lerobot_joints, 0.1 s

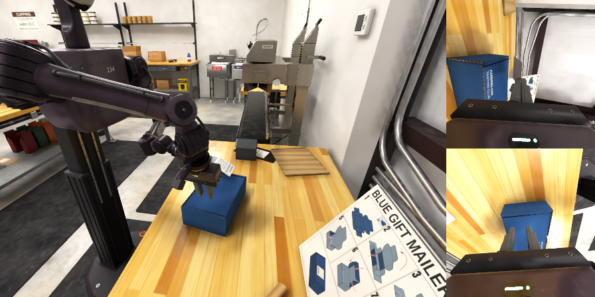R joints 107 28 -124 79 -54 29 57, 582 -132 174, 1 26 -97, -100 1 -1, 24. L joints 5 25 -66 112 69 -23 -86, 494 85 158, 98 5 -17, 17 0 99, 0. Torso joints 846. Base. Camera 817 -598 596, -32 83 -46, 94 35 0
{"right_j1.pos": 107.3, "right_j2.pos": 27.7, "right_j3.pos": -124.2, "right_j4.pos": 78.5, "right_j5.pos": -53.7, "right_j6.pos": 28.6, "right_j7.pos": 56.6, "right_grip.pos": 22, "left_j1.pos": 4.9, "left_j2.pos": 25.4, "left_j3.pos": -66.3, "left_j4.pos": 112.1, "left_j5.pos": 69.4, "left_j6.pos": -23.3, "left_j7.pos": -85.5, "left_grip.pos": 0, "t1.pos": 846.2, "forward.pos": 0.0, "left.pos": 0.0, "turn_left.pos": 0.0}

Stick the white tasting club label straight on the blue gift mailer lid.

{"right_j1.pos": 107.2, "right_j2.pos": 27.7, "right_j3.pos": -124.2, "right_j4.pos": 78.5, "right_j5.pos": -53.7, "right_j6.pos": 28.6, "right_j7.pos": 56.5, "right_grip.pos": 22, "left_j1.pos": 7.7, "left_j2.pos": 16.9, "left_j3.pos": -67.6, "left_j4.pos": 105.6, "left_j5.pos": 69.0, "left_j6.pos": -23.1, "left_j7.pos": -88.0, "left_grip.pos": 0, "t1.pos": 846.8, "forward.pos": 0.1, "left.pos": 0.0, "turn_left.pos": 0.0}
